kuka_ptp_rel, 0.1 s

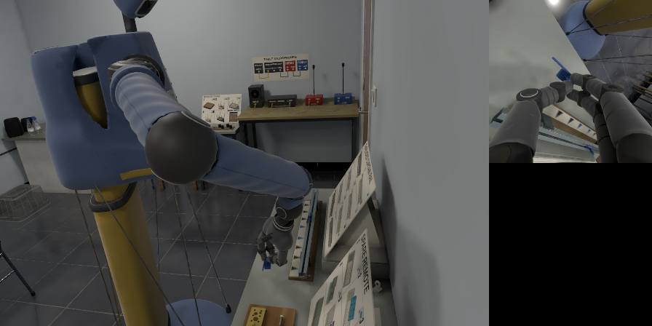R joints 83 75 -120 122 -53 6 13, 420 -369 71, -21 40 -89, -41 79 45, 0, tips 0 -6 174, 15 8 178, -15 2 175. Torso joints 832. Base. Camera 311 -1347 798, 6 93 -37, 99 -10 -10

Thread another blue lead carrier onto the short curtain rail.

PTP_REL {A1 0.03, A2 -0.19, A3 0.04, A4 0.05, A5 -0.06, A6 -0.08, A7 0.27}
SET_base({forward 3.8, left 8.1, turn_left 0.01})
